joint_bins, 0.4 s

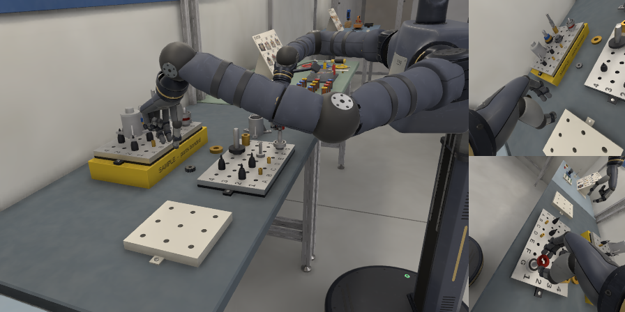R joints 88 47 -91 120 85 -53 6, 440 -57 107, 0 -1 -100, 36 93 -1, 24, tips 15 27 124, 24 67 125, 6 66 125, -10 43 56, -22 42 51. L joints 80 39 -52 56 85 -80 -33, 690 300 192, 0 0 -100, -70 71 0, 31, tips 15 -23 124, 24 -69 125, 6 -70 125, -10 -40 66, -22 -39 59. Torso joints 676. Base. Camera 425 1098 504, 13 -91 -40, -99 -12 -4

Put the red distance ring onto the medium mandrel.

118 128 123 128 114 134 129 24 128 128 128 128 128 128 128 128 128 128 128 128 128 128 128 128 128 128 128 128 128 128 83 128 128 128 128 128 128 128 128 128 128 128 128 128 128 128 128 128 128 128
